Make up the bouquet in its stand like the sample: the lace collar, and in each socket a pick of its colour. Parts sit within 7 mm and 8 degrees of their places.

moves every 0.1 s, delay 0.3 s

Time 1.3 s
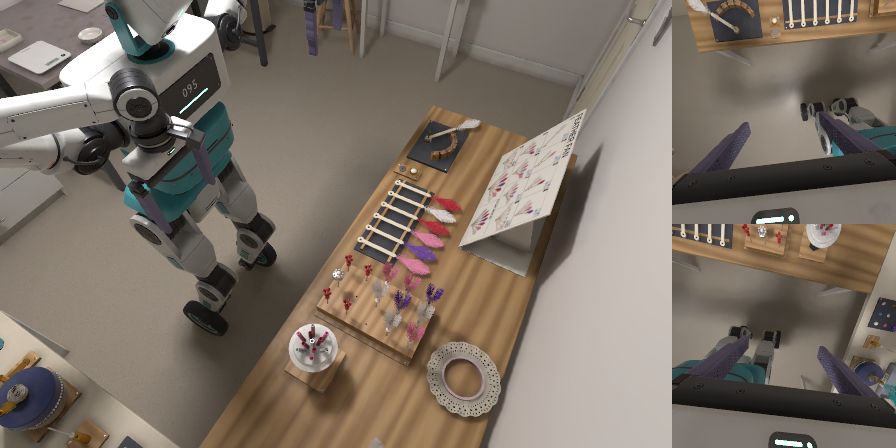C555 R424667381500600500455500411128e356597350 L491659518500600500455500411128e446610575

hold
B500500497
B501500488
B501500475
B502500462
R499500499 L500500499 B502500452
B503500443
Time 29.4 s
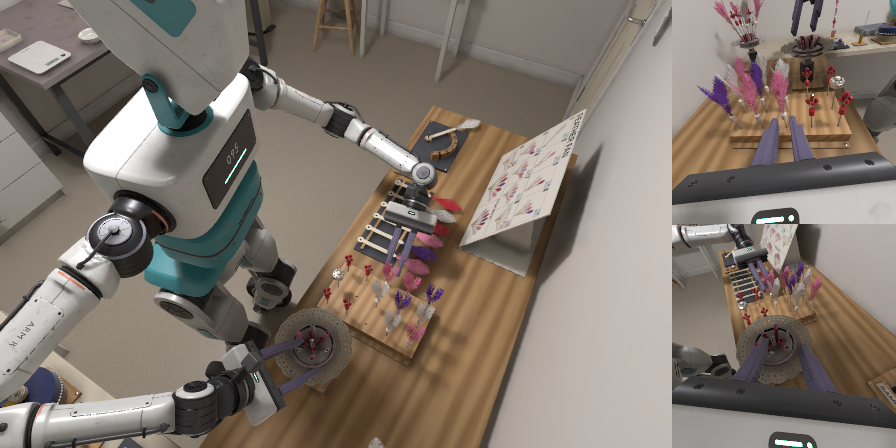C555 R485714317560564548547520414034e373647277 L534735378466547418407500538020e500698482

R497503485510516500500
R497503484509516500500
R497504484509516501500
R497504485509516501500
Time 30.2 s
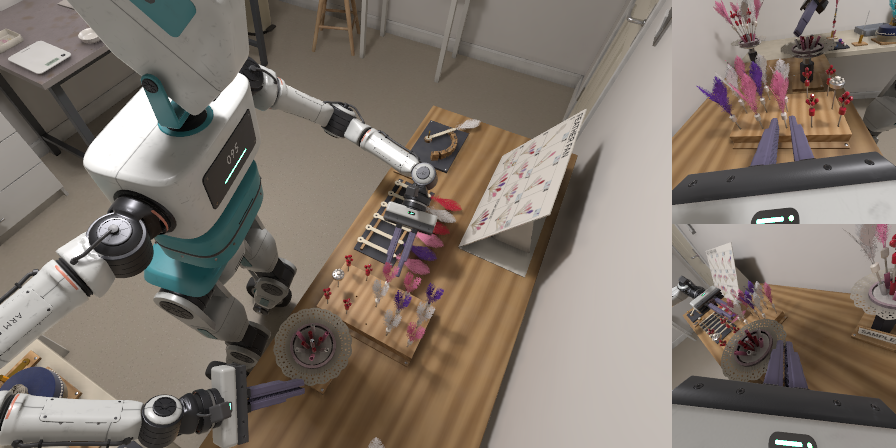C555 R482717304579554531503547412003e362646284 L534735378466547418407500538020e500698482

R497504485509516501500
R496504484509516500500
R496504485509516500500
R497504485510516501500
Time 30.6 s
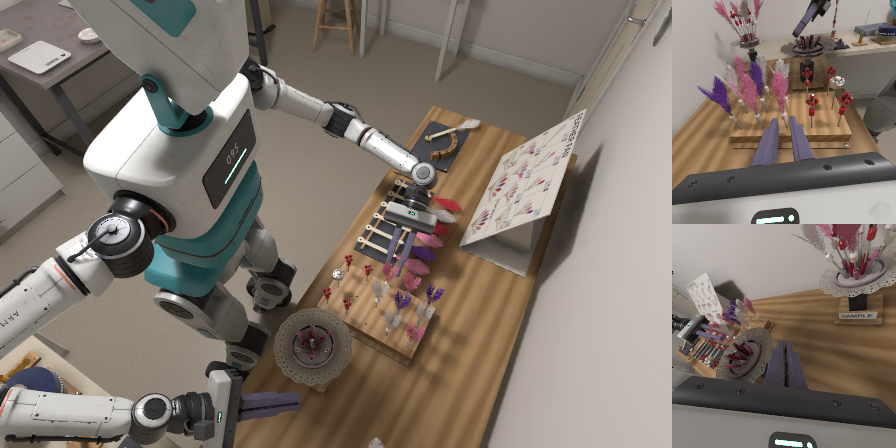C555 R480719297584551518481559421003e358647287 L534734378466547418407500538020e500698482

R497504485509515501500
R496504487508514500500e500497500 Le500500500
R497503489507512500500e502494498
R498502492505509500500e503496498
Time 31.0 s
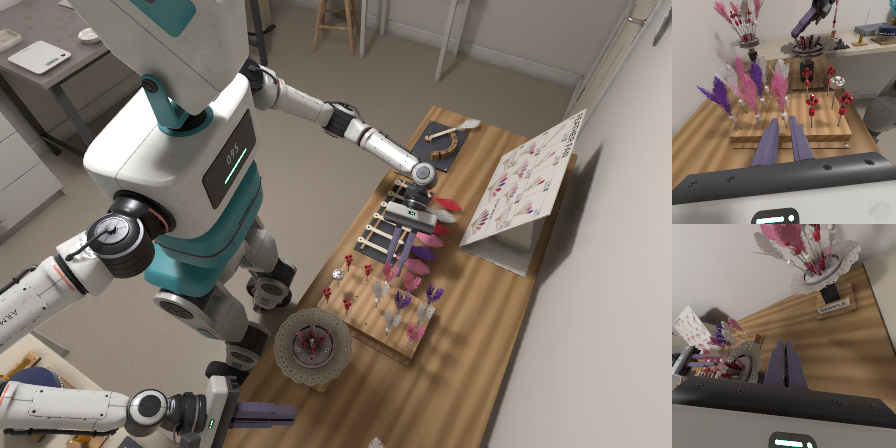C555 R479721290587550505464569438003e356648288 L534734378466547418407500538020e500698482

R499501494503505500500
R499501498502502500500
hold
R500500500
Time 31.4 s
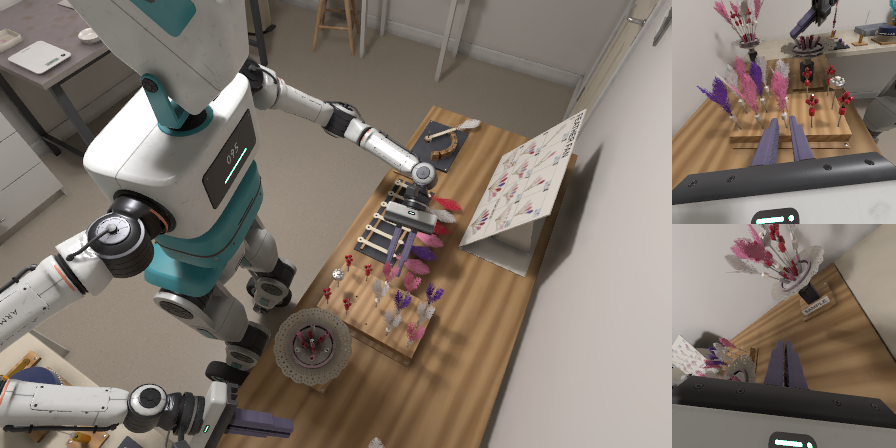C555 R478722286587550495455574451003e357647288 L534735378466547418407500538020e500698482

hold
L500501499
L498503496
L496505492
L495507488
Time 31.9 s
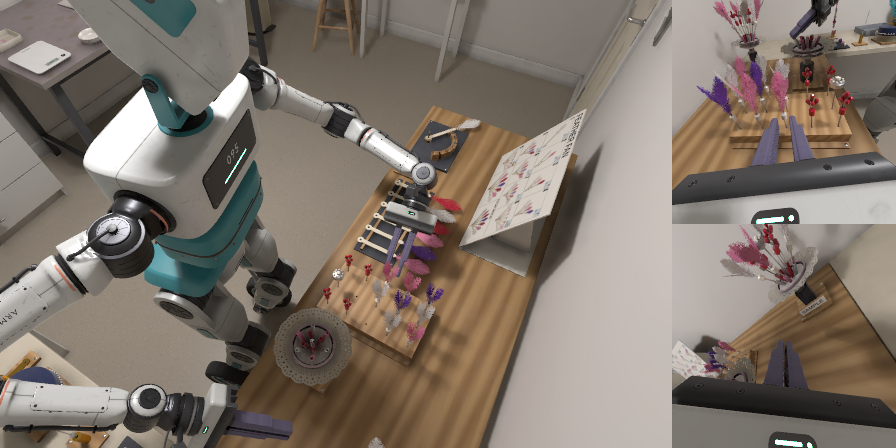C555 R478722285587550495454575452003e356647288 L534735378466547418407500538020e500698482

L495508487
L495506490
L497504493
L499501496499499499500
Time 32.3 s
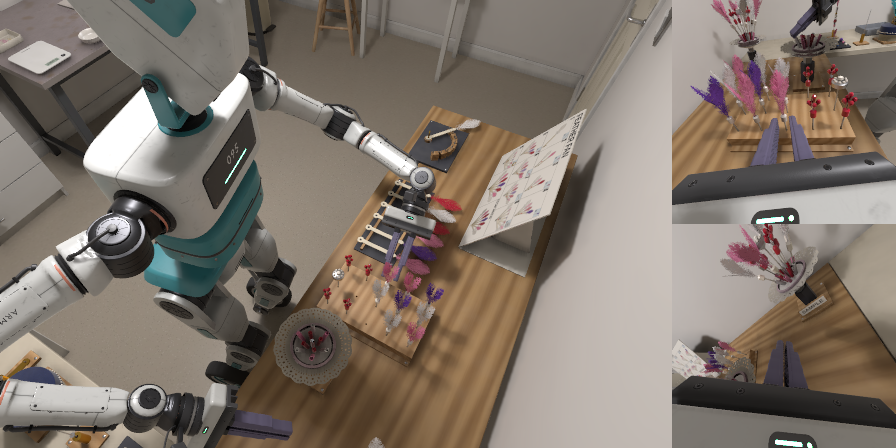C555 R478722285587550495454575452003e357647288 L532737374466547418407500538020e499700479

Le501498502
L500500501500500500500
L500500500500500500489
hold
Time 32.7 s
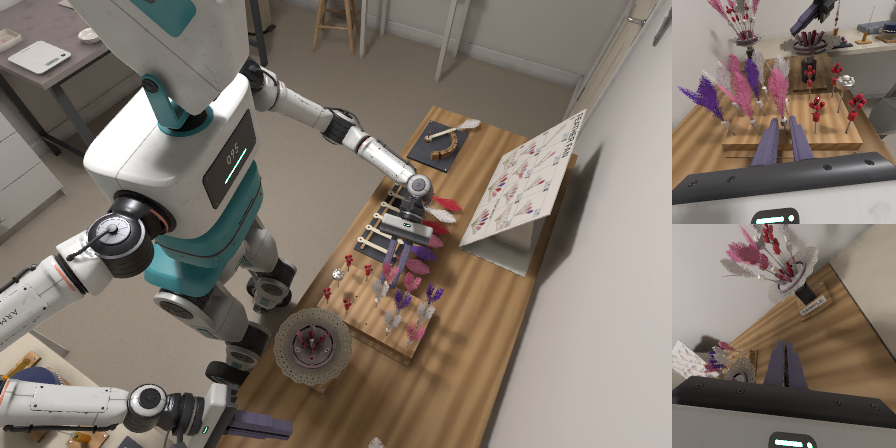C555 R478722285587550495454575452003e357647288 L531738371467547418407501537020e499700479

hold
hold
hold
hold
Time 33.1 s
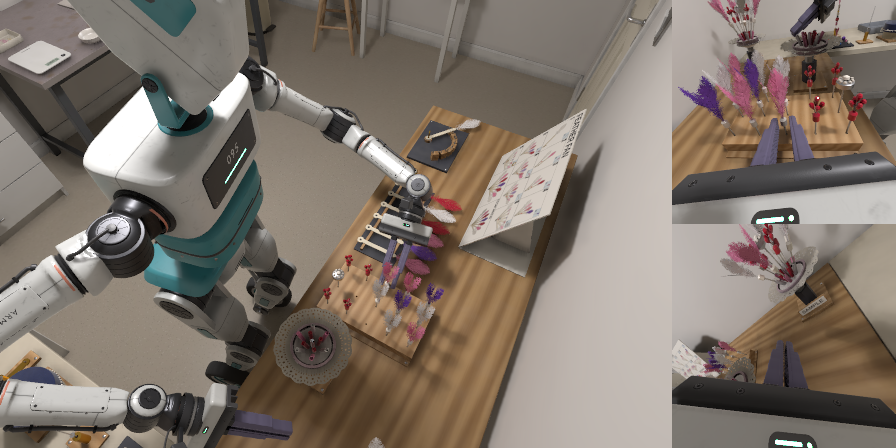C555 R478722285587550495454575452003e357647288 L531738371467547418407501537020e499700479

L501498500
L501489500
L500478500
L500467500501500500500
L500459501502499500500
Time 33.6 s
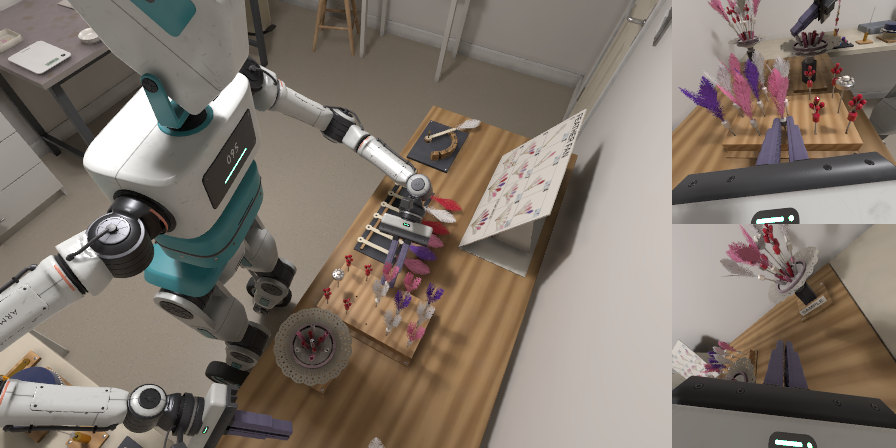C555 R478722285587550495454575452003e357647288 L531736371467547418407500537011e500699479

L500452500503498500500
L499449500504498500500e514476508
L499447500504498500500
L497449496505498500500
